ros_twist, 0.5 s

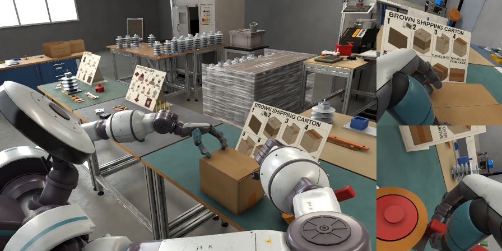R 838 -344 159, 17 -62 -77, 97 25 1, 16, tips 22 40 153, 33 77 154, 8 76 153. L 802 103 184, 7 -77 -64, -99 1 -11, 70, tips 21 -13 153, 30 -103 155, 6 -103 155. Base. Camera 26 -706 796, 57 72 -41, 77 -64 -5

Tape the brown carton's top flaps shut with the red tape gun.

right_twist: {linear: {x: 0.005, y: 0.089, z: 0.067}, angular: {x: -0.59, y: -0.20, z: 0.31}}
right_gripper: {position: 0.001}
right_thumb: {thumb_x: 0.000, thumb_y: 0.000, thumb_z: 0.000}
right_index: {index_x: 0.000, index_y: 0.000, index_z: 0.000}
right_middle: {middle_x: 0.000, middle_y: 0.000, middle_z: 0.000}
left_twist: {linear: {x: 0.000, y: 0.000, z: 0.000}, angular: {x: 0.00, y: 0.00, z: 0.00}}
left_gripper: {position: 0.074}
left_thumb: {thumb_x: 0.000, thumb_y: 0.000, thumb_z: 0.000}
left_index: {index_x: 0.000, index_y: 0.000, index_z: 0.000}
left_middle: {middle_x: 0.000, middle_y: 0.000, middle_z: 0.000}
cmd_vel: {linear: {x: 0.000, y: 0.000}, angular: {z: 0.000}}
